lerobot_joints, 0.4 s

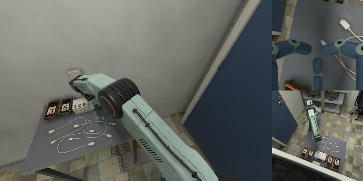R joints -30 53 57 -12 96 -38, 459 233 133, -38 -39 -84, 22 84 -50, 20, tips 0 -20 132, 15 9 131, -15 9 131. Torso joints 279. Base. Camera 50 184 713, 68 -23 -70, -32 -95 0
{"j1.pos": -30.2, "j2.pos": 52.6, "j3.pos": 57.4, "j4.pos": -12.0, "j5.pos": 95.8, "j6.pos": -37.6, "grip.pos": 14, "thumb_x.pos": 0.0, "thumb_y.pos": -19.5, "thumb_z.pos": 131.9, "index_x.pos": 14.9, "index_y.pos": 8.6, "index_z.pos": 131.5, "middle_x.pos": -14.7, "middle_y.pos": 8.6, "middle_z.pos": 131.4, "t1.pos": 279.5, "forward.pos": 0.0, "left.pos": 0.0, "turn_left.pos": 0.0}

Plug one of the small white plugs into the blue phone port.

{"j1.pos": -42.2, "j2.pos": 59.0, "j3.pos": 48.6, "j4.pos": -21.2, "j5.pos": 93.9, "j6.pos": -36.8, "grip.pos": 17, "thumb_x.pos": 0.0, "thumb_y.pos": -19.1, "thumb_z.pos": 131.9, "index_x.pos": 17.1, "index_y.pos": 9.5, "index_z.pos": 132.9, "middle_x.pos": -16.9, "middle_y.pos": 9.5, "middle_z.pos": 132.9, "t1.pos": 279.4, "forward.pos": 0.0, "left.pos": 0.0, "turn_left.pos": 0.0}
